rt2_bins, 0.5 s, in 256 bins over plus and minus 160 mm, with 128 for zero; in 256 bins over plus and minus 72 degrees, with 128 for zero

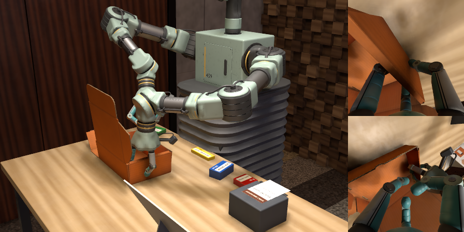R 455 39 134, 29 49 -82, 69 49 53, 10, tips 0 0 147, 17 9 108, -17 10 108. L 532 124 30, 5 -4 -100, 5 100 -3, 5, tips 0 14 144, 5 -5 142, -8 -6 142. Base. Camera 1166 1147 657, -56 -76 -34, -80 60 -1

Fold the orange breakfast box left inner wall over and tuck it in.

0 132 180 118 128 128 125 237 128 128 128 128 128 128 128 128 128 128 129 128 128 128 128 255 128 127 128 128 128 128 127 128 129 128 128 128
